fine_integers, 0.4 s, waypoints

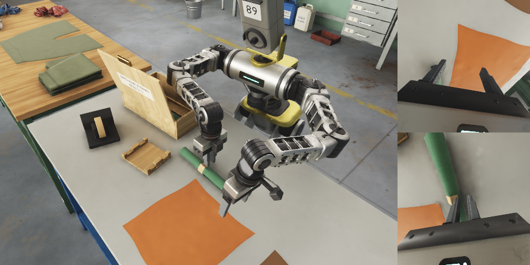R 460 82 39, 0 0 -100, -99 12 0, 17. L 581 272 87, 12 -15 -98, 98 -12 13, 80. Base. Camera 1009 524 780, -56 -51 -66, -67 74 0
46033,8201,3885,-20837,23488,4,1733,58106,27237,8680,22160,19487,-177,7968,0,0,0

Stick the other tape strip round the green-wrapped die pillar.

47326,8063,3729,-20824,23399,126,1739,58084,27194,8613,22160,19490,-183,7968,2,-6,1
